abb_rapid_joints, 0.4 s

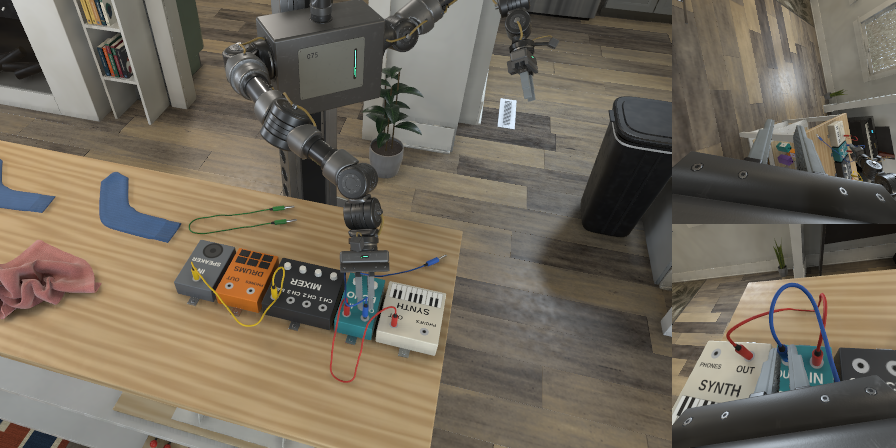R joints 97 4 -122 42 -50 -19 -25, 849 -224 87, 73 -29 -61, -38 -93 -1, 12. L joints 16 117 -12 127 -32 2 -12, 480 469 252, 75 -19 -64, 30 -76 58, 28. Torso joints 649. Base. Camera 1459 -566 1058, -64 28 -71, 40 92 0
T_ROB_R: MoveAbsJ [96.6,3.6,-122.4,41.7,-49.7,-19.0,-24.8], vmax, fine, tool0;
T_ROB_R: g_MoveTo 12.1;
T_ROB_L: MoveAbsJ [16.3,116.9,-12.0,126.6,-31.6,2.3,-11.7], vmax, fine, tool0;
T_ROB_L: g_MoveTo 28.4;
Set_torso [648.7];
Set_base [0.0,0.0,0.0];

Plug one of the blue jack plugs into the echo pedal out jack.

T_ROB_R: MoveAbsJ [95.8,2.8,-122.3,39.1,-50.1,-16.3,-26.3], vmax, fine, tool0;
T_ROB_R: g_MoveTo 0.4;
T_ROB_L: MoveAbsJ [15.1,117.1,-10.9,126.2,-31.6,2.4,-11.5], vmax, fine, tool0;
Set_torso [647.1];
